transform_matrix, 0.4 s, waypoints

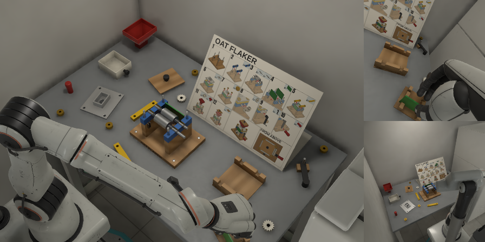R 362 -437 943, 1 0 -100, 93 -38 1, 18, tips 22 47 177, 34 86 178, 9 87 178, -14 57 94, -31 55 85. Base. Camera -110 -724 2101, 45 43 -78, 67 -74 -2
matrix: 0.376 0.927 0.008 0.362 0.927 -0.376 0.004 -0.437 0.007 0.006 -1.000 0.943; gripper: 0.018; thumb: 0.022 0.047 0.177; index: 0.034 0.086 0.178; middle: 0.009 0.087 0.178; ring: -0.014 0.057 0.094; little: -0.031 0.055 0.085
base: 0.000 0.000 0.000

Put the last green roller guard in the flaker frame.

matrix: 0.376 0.927 0.011 0.363 0.927 -0.376 0.005 -0.438 0.009 0.009 -1.000 0.916; thumb: 0.021 0.046 0.177; little: -0.030 0.055 0.085
